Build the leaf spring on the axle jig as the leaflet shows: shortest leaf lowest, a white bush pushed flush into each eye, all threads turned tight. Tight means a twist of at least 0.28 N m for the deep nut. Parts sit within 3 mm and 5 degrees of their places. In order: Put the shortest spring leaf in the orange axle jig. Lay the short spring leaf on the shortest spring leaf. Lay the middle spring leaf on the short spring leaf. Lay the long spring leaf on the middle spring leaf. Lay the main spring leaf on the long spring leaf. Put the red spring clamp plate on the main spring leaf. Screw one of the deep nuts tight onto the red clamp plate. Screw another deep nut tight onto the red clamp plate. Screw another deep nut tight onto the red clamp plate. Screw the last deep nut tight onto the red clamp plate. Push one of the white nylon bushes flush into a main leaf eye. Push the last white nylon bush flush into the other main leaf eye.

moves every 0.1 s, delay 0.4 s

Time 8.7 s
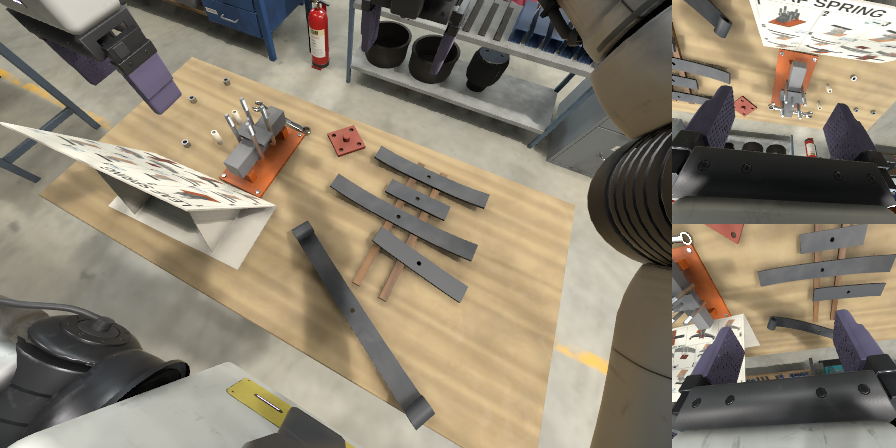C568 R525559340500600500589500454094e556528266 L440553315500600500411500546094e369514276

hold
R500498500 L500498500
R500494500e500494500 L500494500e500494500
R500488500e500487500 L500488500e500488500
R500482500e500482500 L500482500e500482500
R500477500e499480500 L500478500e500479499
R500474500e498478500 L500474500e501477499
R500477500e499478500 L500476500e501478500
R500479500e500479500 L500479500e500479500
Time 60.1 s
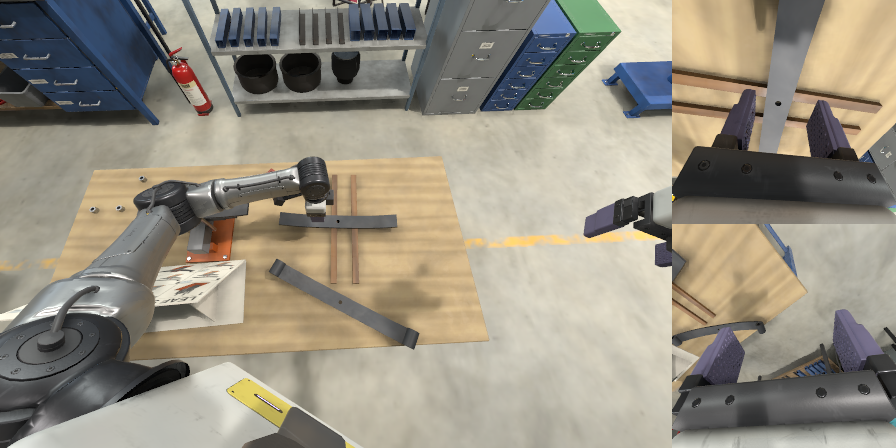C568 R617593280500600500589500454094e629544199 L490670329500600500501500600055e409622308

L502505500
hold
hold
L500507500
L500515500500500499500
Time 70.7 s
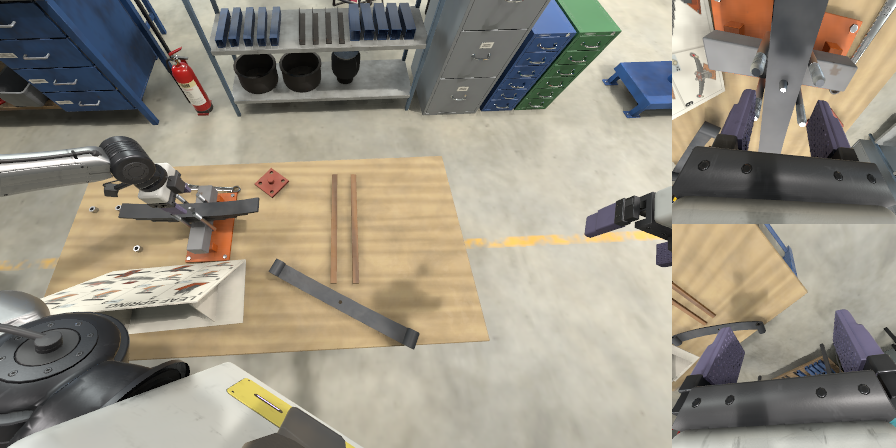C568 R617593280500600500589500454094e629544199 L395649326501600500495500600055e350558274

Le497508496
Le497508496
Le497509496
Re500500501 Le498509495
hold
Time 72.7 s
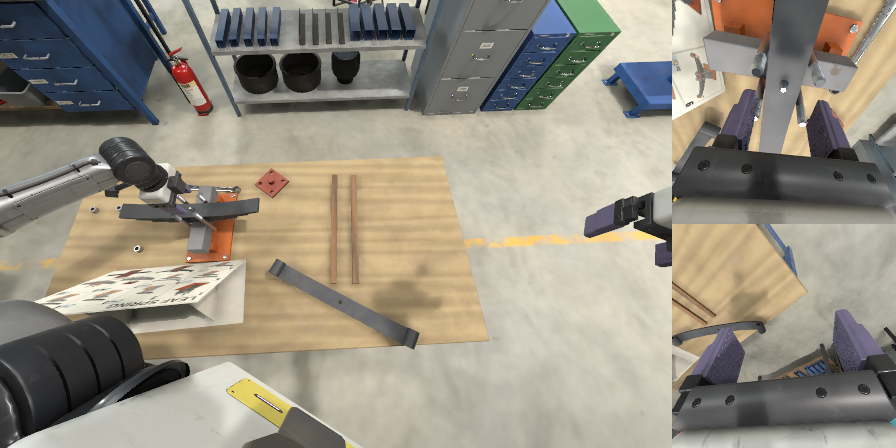C568 R617594280500600500589500454094e629544199 L395649326501600500495500600055e346581264

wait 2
L501498501500500501500
L503496502500500502500
L506494504500501503500
L509492506501502503500e504487516
L513489508501502504500
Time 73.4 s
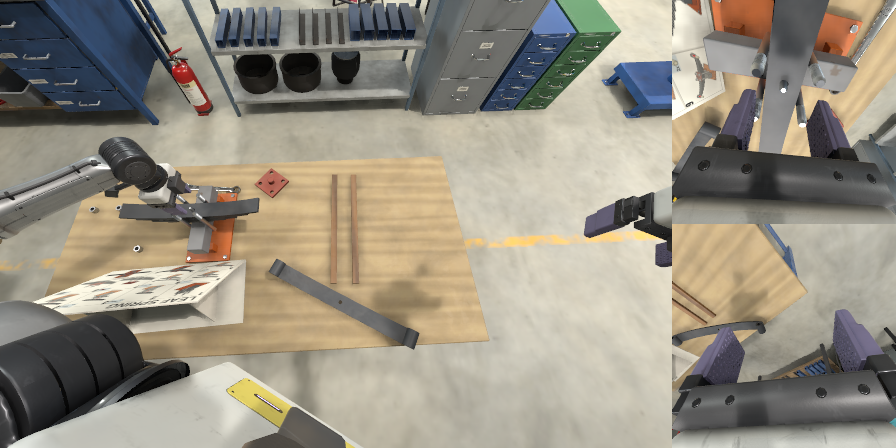C568 R617593280500600500589500454094e629544199 L395649326501600500495500600055e347582263

L516488509501502505500
L521487509501503506500
L526487508501504507500
L531488508501504507500
L536489507502505507500
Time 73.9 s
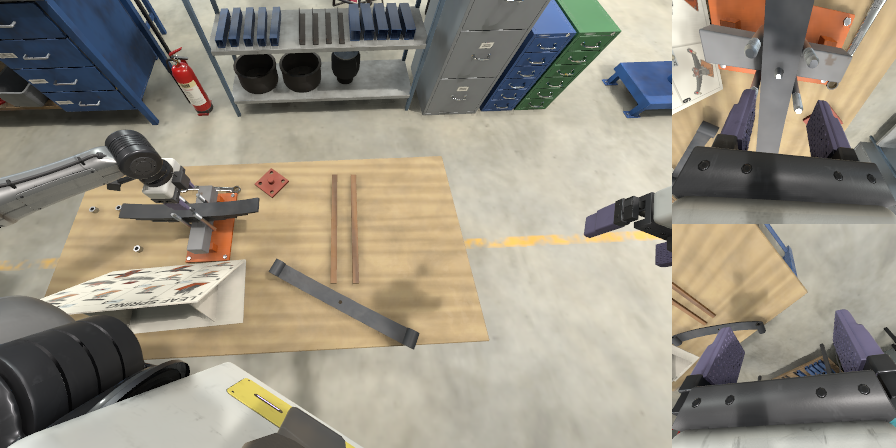C568 R617593280500600500589500454094e629544199 L399645329495600501497499600055e348577270

Re500500501 L542490504502506506500e527485541
L547493500502507505500e531490542
Re500500500 L552497495501507505500e536494542
L556498490502507504500e540496542
L558500485501508503500e544501540
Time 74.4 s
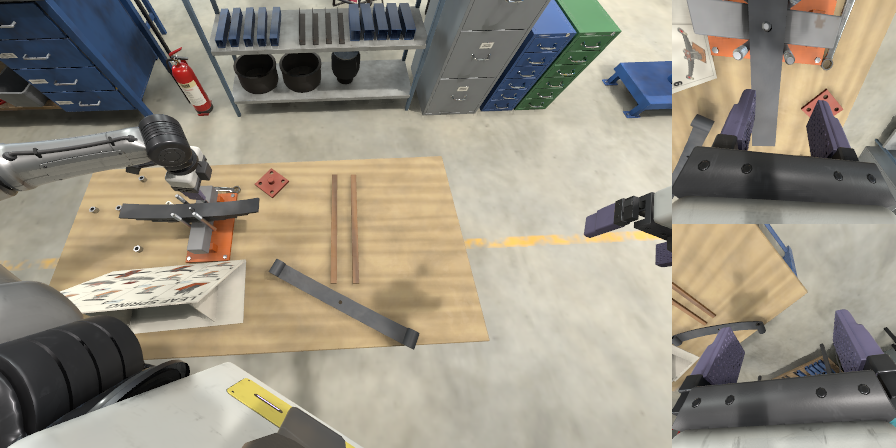C568 R617593280500600500589500454094e629544199 L413639333483598504504496600055e356569287

L559502479501508502500e547505538
Re500498500 L560504473500508500500e551511534
L560506467500508499500e553513531
L557507461499508498500e553518526
L554506456499508497500e552522521
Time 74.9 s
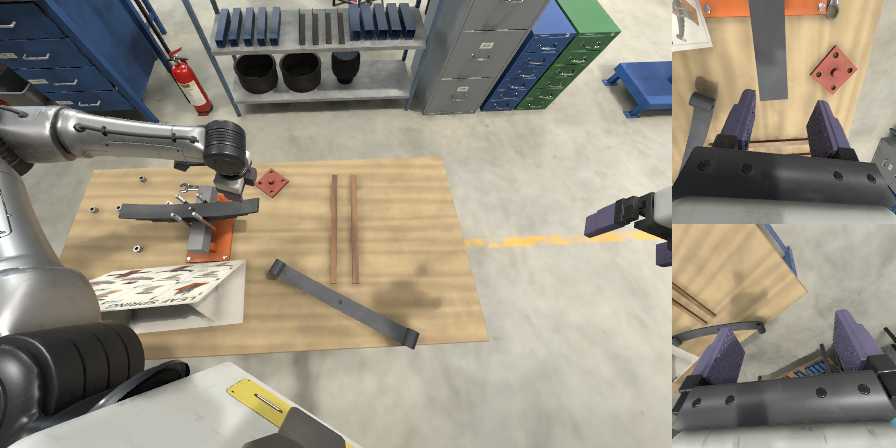C568 R617593280500600500589500454094e629544199 L444636328475596511520494598055e382566313

L551504454498507495500e553524515
L547504452497506495500e552525511
L542502451496506495500e549525507
L537500451496505494500e546526502
L532499453496504494500e542526499
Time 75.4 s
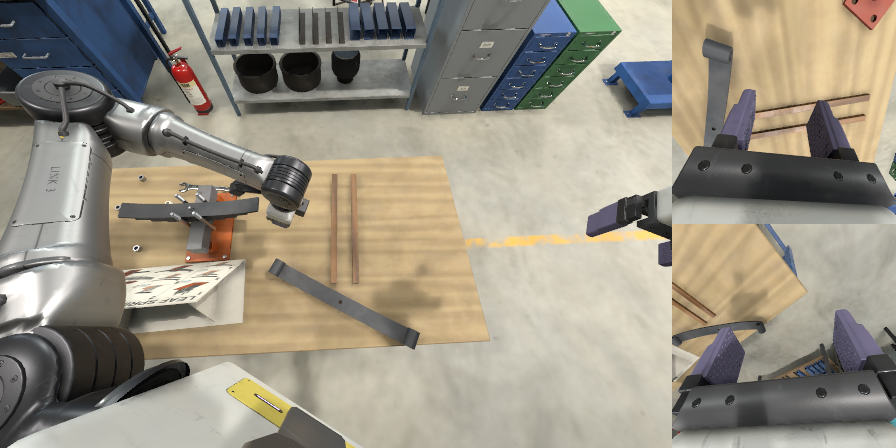C568 R617593280500600500589500454094e629544199 L472639311479597514532494595055e405574325

L527497455495504494500e538524496
L523496459495503495500e534522495
L519495464496503495500e529520494
L515495469496502496500e525517493
L511495474496501496500e519513494
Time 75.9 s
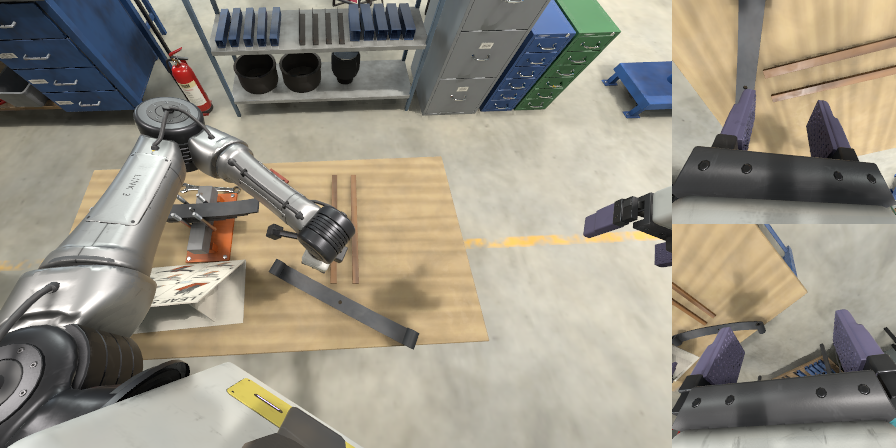C568 R617594280500600500589500454094e629544199 L493640285490599509541496591055e431588328

L508497481497501497500e515510494
L505498487498501498500
L503498493
hold
hold
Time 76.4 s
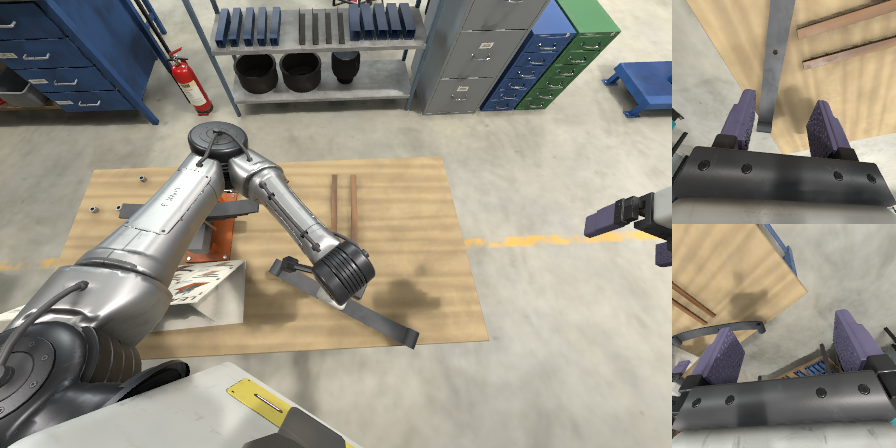C568 R617593280500600500589500454094e629544199 L503638267498600502544499590055e446597324

L500512500
L500525500
L500539500
L500547500
L500552500
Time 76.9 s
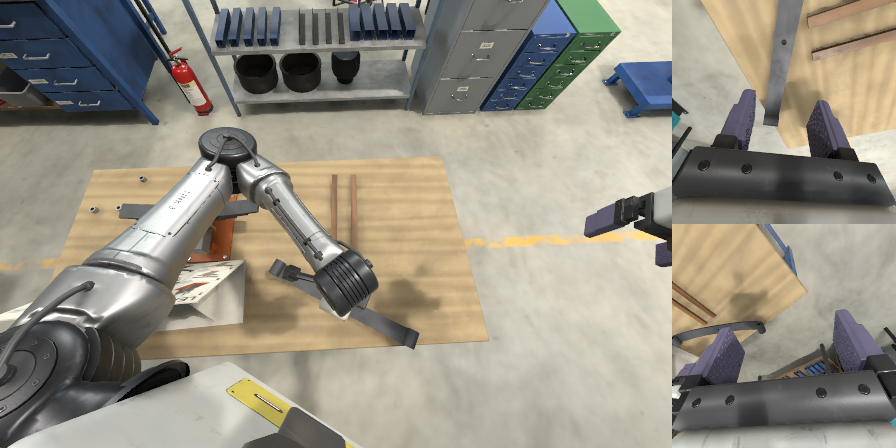C568 R617593280500600500589500454094e629544199 L504637263500600500545500589055e449600323

L499553500
L499552500
L500548500
L500538500
L500526500
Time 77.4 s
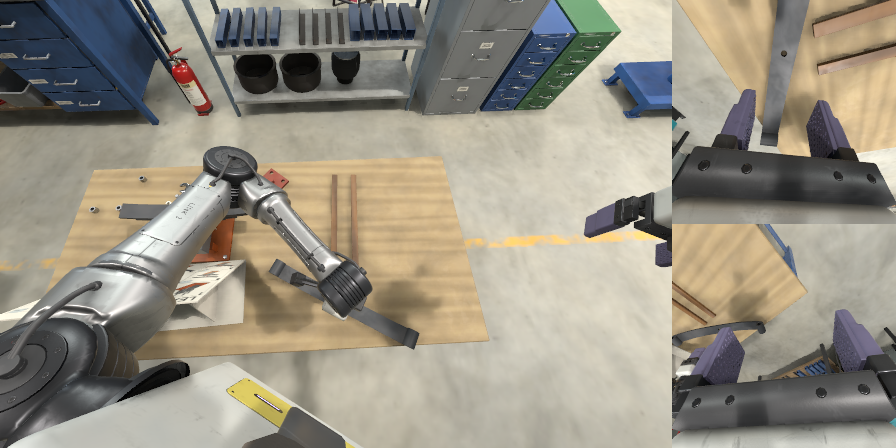C568 R617593280500600500589500454094e629544199 L505657263500600500545500589055e445610319

L500513500
hold
hold
hold
hold
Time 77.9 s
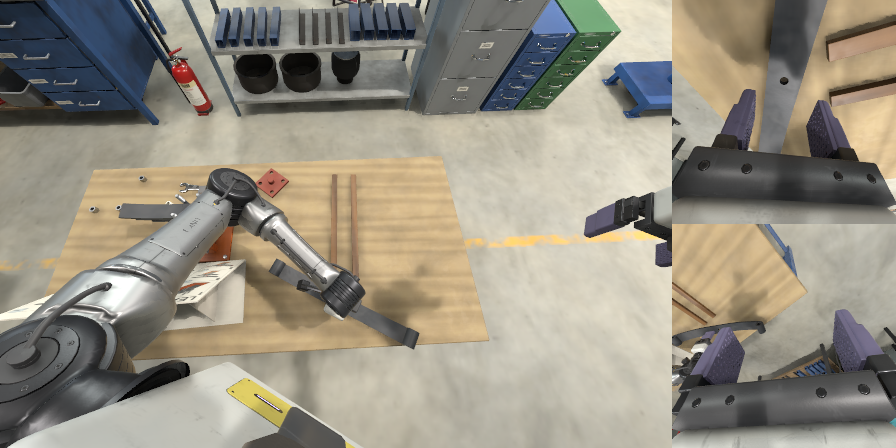C568 R617593280500600500589500454094e629544199 L504680263500600500545500589055e441620314

L499507500
L499515501
L499523500
L500525500
L500518500
L500510500
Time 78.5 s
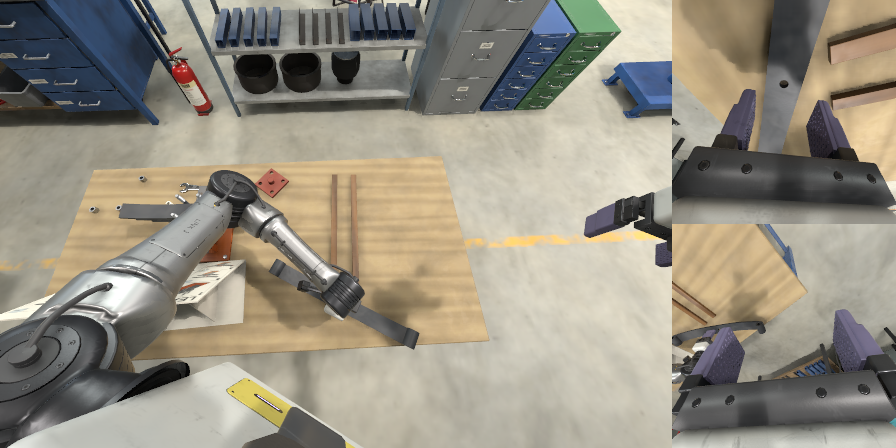C568 R617593280500600500589500454094e629544199 L504682264500600500545500589055e441620313

L500508500
L500510500
L500507500
L500503500
Le502497502
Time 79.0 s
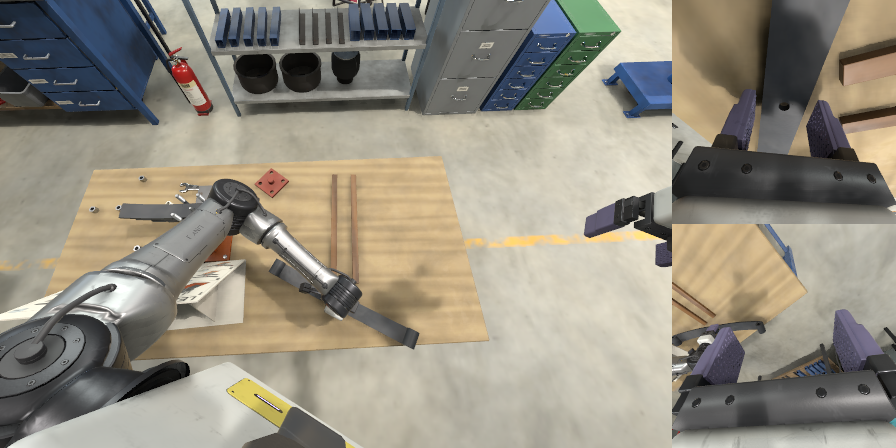C568 R617593280500600500589500454094e629544199 L504692264500600500545500589055e440624310

hold
hold
L500500500500500500460
L500500500500500500460
L500500500500500500460
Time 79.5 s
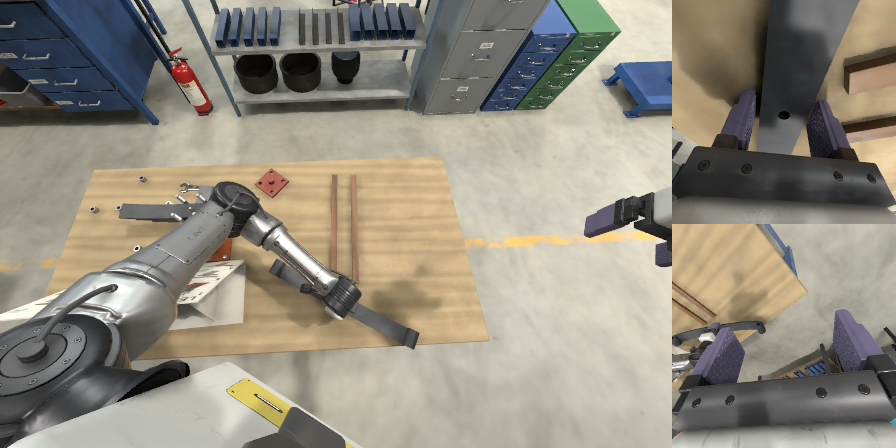C568 R617593280500600500589500454094e629544199 L504695264500600500545500589055e441625310

L500500500500500500460
L500500500500500500460
L500500500500500500490
L500498500500500500490
L500489500500500500490
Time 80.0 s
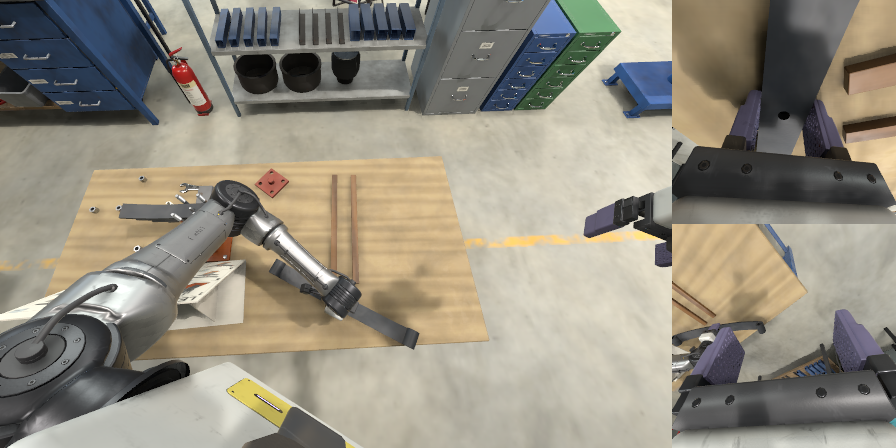C568 R617593280500600500589500454094e629544199 L504695264500600500545500589045e441625310

L500478500
L501462502
L499448505500499499500
L489448513499497499500
L478456522499495499500
L468467531500494500500
L465472534501494501500e455470512
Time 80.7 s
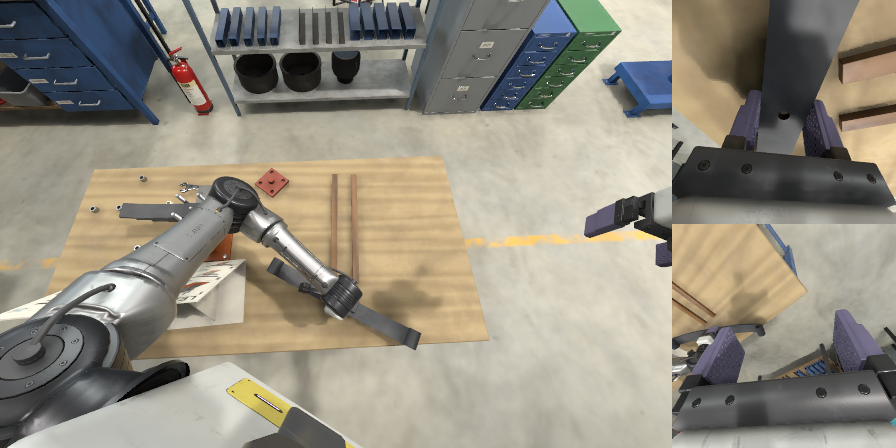C568 R617593280500600500589500454094e629544199 L504687264499600500545500589045e441622312

L466474534500495501500e453468509
L466474534500494500500e451469503
L463475534501494500500e449469498
L460477532501494501500e448469494
L456480527500494501500e448470487
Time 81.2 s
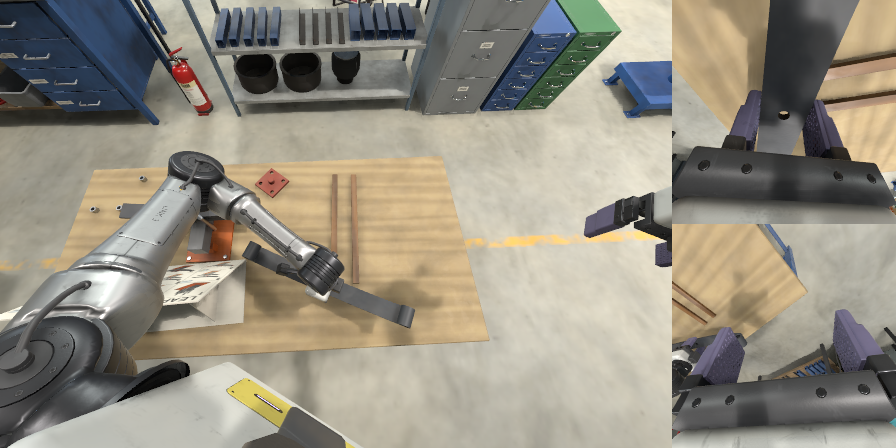C568 R617593280500600500589500454094e629544199 L492668275500600500537500593045e424609319

L454482523500493501500e446472481
L451484520501493501500e448473475
L451485519501494502500e448472472
L451485519500494501500e451471467
L451485519500493501500
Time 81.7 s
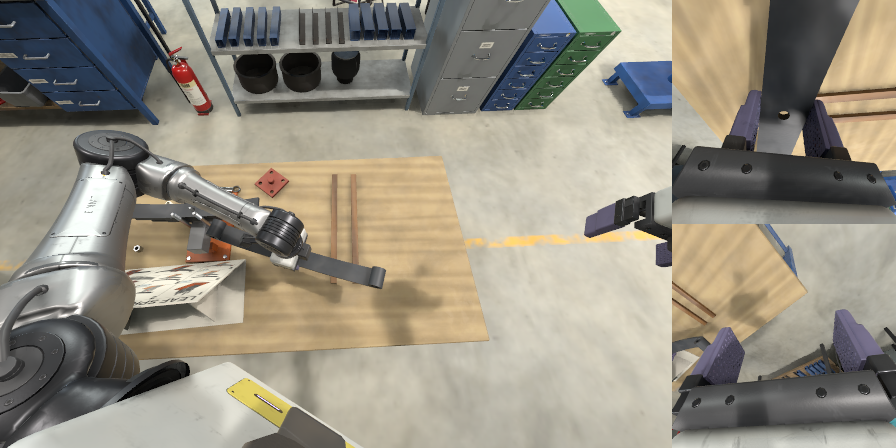C568 R617593280500600500589500454094e629544199 L472658291501600499528500596045e395593317

L451486520500493502500
L451487522501493502500
L452488524501494501500
L452488525500493501500
L452488525500493502500
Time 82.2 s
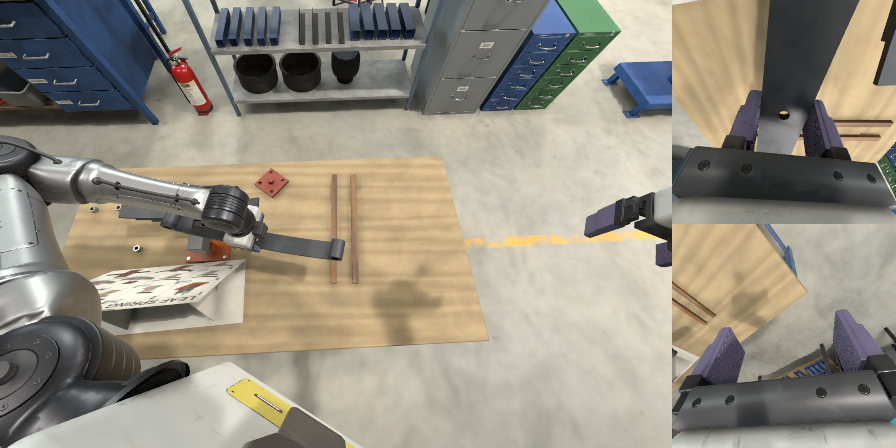C568 R617593280500600500589500454094e629544199 L443651302501600499516500599045e364577296

L452488526501493502500
L453488526501494501500
L454489525500494501500
L458491522500494502500
L464494519500495502500e496500490
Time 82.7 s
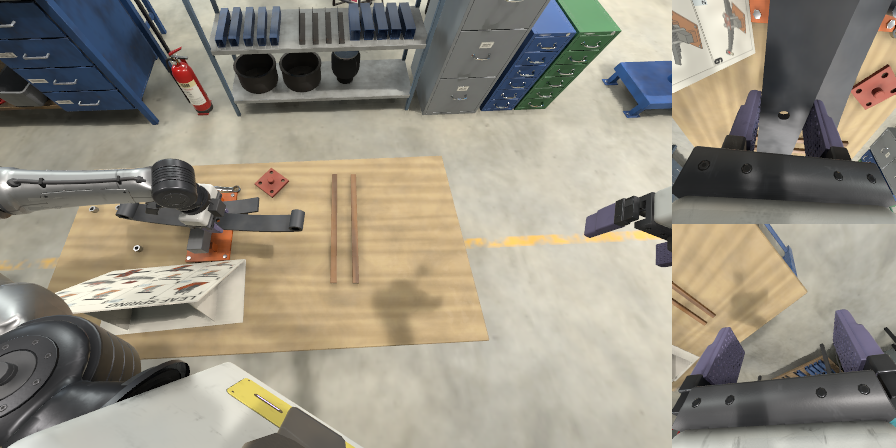C568 R617593280500600500589500454094e629544199 L421648313501600499507501600045e352569281

L477501513500496501500
L488506507
L496504503501499501500
L499498502
hold
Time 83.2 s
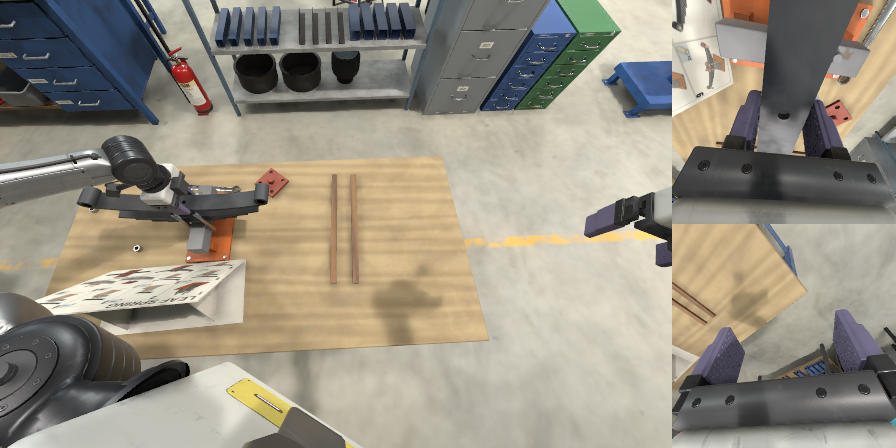C568 R617593280500600500589500454094e629544199 L398646324501600499497501600045e348565270

hold
hold
hold
L499494502
hold
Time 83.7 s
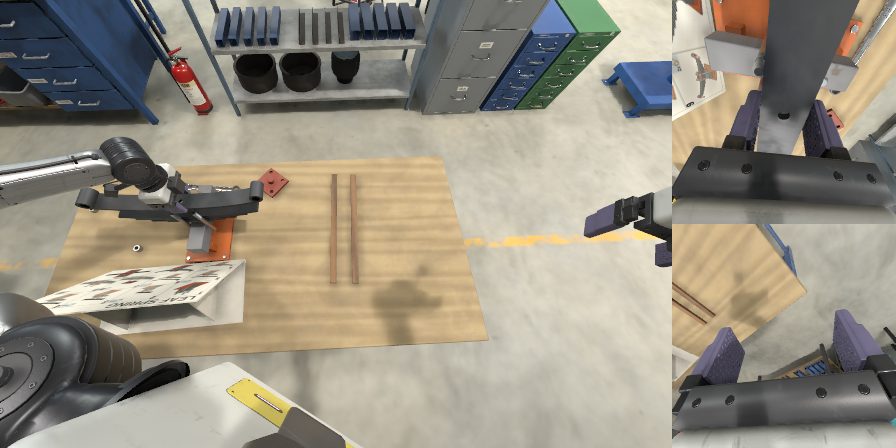C568 R617593280500600500589500454094e629544199 L395649326500600500495500600045e348565270

L499494502
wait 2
L499501502
L499508502
L499511501
L499510501
L499510501
